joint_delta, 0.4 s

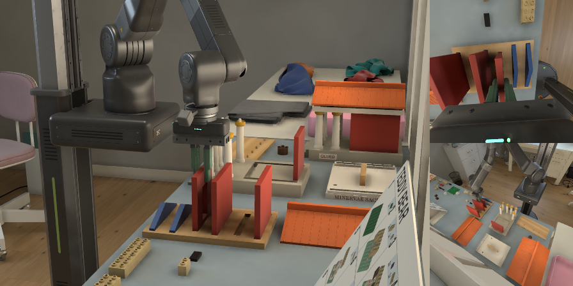R joints 42 52 86 0 41 47, 394 -392 116, 0 0 -100, -100 -2 0, 11. Torso joints 541. Base. Camera 757 -1552 521, -27 93 -27, 96 27 -1

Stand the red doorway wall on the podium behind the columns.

R481427518500555519489
